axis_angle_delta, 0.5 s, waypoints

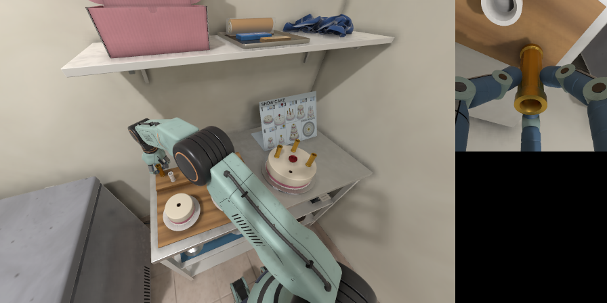R 606 328 98, 15 8 -99, 3 100 8, 20, tips 0 -18 147, 15 9 147, -16 9 147. Base. Head -21 45. Camera 48 181 683, 66 -25 -71, -36 -93 0

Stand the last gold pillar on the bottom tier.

position: 0.0 -0.1 2.8; gripper: 0.3; thumb: 0.0 0.9 -0.5; index: -1.3 -0.7 -0.8; middle: 1.3 -0.7 -0.8
